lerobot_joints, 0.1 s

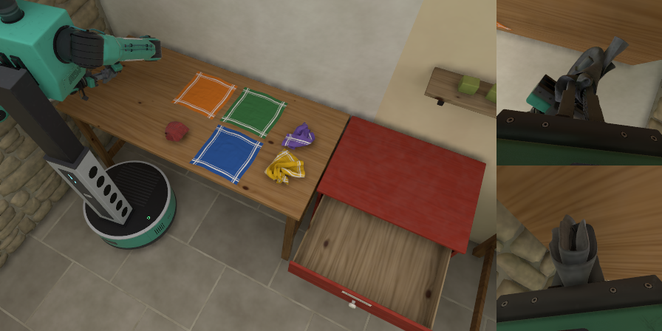R joints 52 5 -101 66 -92 41 -103, 457 147 899, -19 50 -84, -43 -82 -39, 18. L joints -28 11 -18 103 -35 -4 -137, 413 142 936, 89 -29 -36, 27 96 -10, 12. Torso joints 938. Base. Camera -707 -1181 2385, 48 20 -85, 33 -94 -4
{"right_j1.pos": 51.7, "right_j2.pos": 5.2, "right_j3.pos": -101.3, "right_j4.pos": 66.5, "right_j5.pos": -92.2, "right_j6.pos": 41.4, "right_j7.pos": -103.3, "right_grip.pos": 16, "left_j1.pos": -28.1, "left_j2.pos": 11.3, "left_j3.pos": -17.8, "left_j4.pos": 102.7, "left_j5.pos": -34.9, "left_j6.pos": -4.3, "left_j7.pos": -137.0, "left_grip.pos": 11, "t1.pos": 937.8, "forward.pos": 0.0, "left.pos": 0.0, "turn_left.pos": 0.0}

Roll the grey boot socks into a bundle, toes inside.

{"right_j1.pos": 51.7, "right_j2.pos": 5.3, "right_j3.pos": -101.2, "right_j4.pos": 66.5, "right_j5.pos": -92.2, "right_j6.pos": 41.4, "right_j7.pos": -103.3, "right_grip.pos": 13, "left_j1.pos": -28.9, "left_j2.pos": 11.2, "left_j3.pos": -17.5, "left_j4.pos": 103.5, "left_j5.pos": -31.3, "left_j6.pos": -4.8, "left_j7.pos": -133.1, "left_grip.pos": 13, "t1.pos": 937.8, "forward.pos": 0.0, "left.pos": 0.1, "turn_left.pos": 0.0}
